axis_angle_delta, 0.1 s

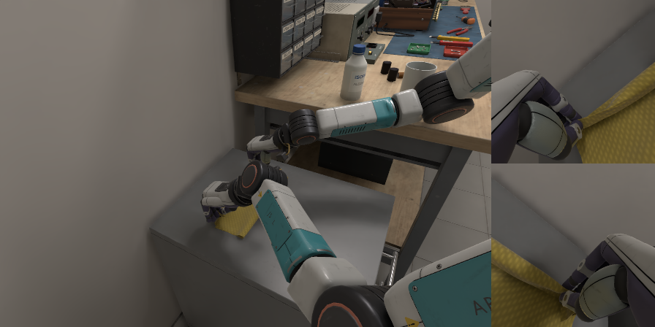R 580 -188 40, 16 -1 -99, 99 -2 16, 0, tips 15 41 123, 20 53 120, 4 48 124, -12 48 120, -28 50 106. L 573 12 39, 16 0 -99, -99 2 -16, 0, tips 17 -49 117, 19 -61 122, 4 -54 121, -13 -53 120, -28 -55 107. Camera 245 395 577, 43 -67 -61, -86 -50 -5

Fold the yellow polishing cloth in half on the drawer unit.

right position: 0.7 0.0 -1.4; rotation: -0.17 -0.88 -0.45 0.5; thumb: 0.6 3.6 -2.2; index: 0.0 -1.8 -0.8; middle: 0.1 -1.2 -0.6; ring: 0.0 0.0 0.0; little: 0.0 0.0 0.0
left position: 0.7 0.0 -1.3; rotation: 0.29 -0.96 -0.02 0.8; thumb: 0.2 -1.9 -1.2; index: 0.1 2.1 -0.7; middle: 0.1 0.4 -0.2; ring: 0.0 0.0 0.0; little: 0.0 0.0 0.0
